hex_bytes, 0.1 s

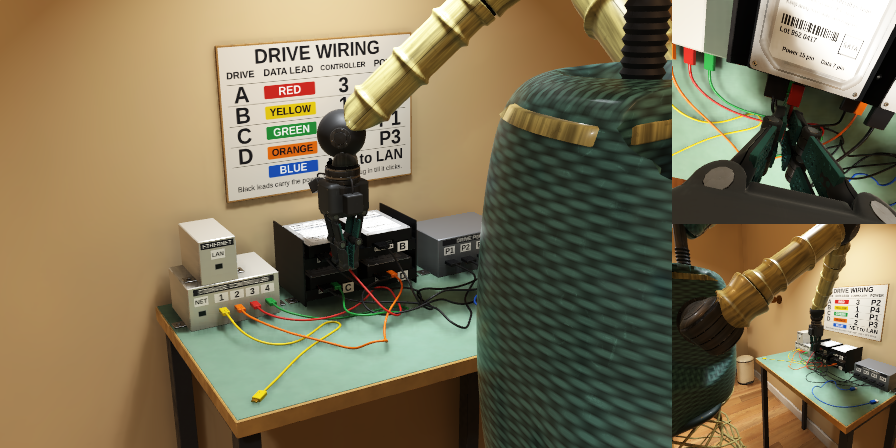R 1 509 1406, 0 100 0, 90 0 43, 7. Base. Camera 619, -1 30 95, 100 3 0

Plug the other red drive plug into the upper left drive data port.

8148007FD800800800EE5800800800
